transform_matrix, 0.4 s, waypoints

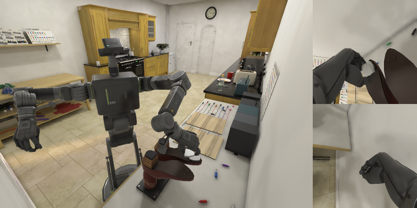R 297 -408 309, -2 0 -100, 100 1 -2, 0, tips 11 47 122, 23 47 123, 0 54 127, -12 51 122, -27 53 110. L 558 245 285, -25 27 -93, -62 -79 -7, 25, tips 15 -20 125, 16 -75 125, 6 -45 62, -10 -42 56, -22 -42 51. Base. Camera 971 -72 778, -84 31 -44, 35 94 0
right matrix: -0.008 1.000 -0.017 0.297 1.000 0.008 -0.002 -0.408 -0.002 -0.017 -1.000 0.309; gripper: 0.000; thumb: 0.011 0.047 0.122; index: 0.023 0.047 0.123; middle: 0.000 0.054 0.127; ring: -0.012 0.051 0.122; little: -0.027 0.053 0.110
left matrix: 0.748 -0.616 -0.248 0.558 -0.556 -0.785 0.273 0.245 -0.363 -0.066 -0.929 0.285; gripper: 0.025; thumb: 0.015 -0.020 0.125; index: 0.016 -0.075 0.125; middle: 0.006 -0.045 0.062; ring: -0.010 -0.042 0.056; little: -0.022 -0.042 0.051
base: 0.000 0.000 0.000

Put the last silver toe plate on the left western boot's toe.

right matrix: -0.008 1.000 -0.016 0.297 1.000 0.008 -0.002 -0.408 -0.001 -0.016 -1.000 0.308; thumb: 0.013 0.043 0.124; index: 0.024 0.049 0.124; ring: -0.012 0.052 0.122
left matrix: 0.541 -0.805 -0.244 0.618 -0.722 -0.593 0.355 0.199 -0.431 -0.016 -0.902 0.265; gripper: 0.010; thumb: 0.016 -0.028 0.123; index: 0.016 -0.066 0.124; ring: -0.011 -0.042 0.056
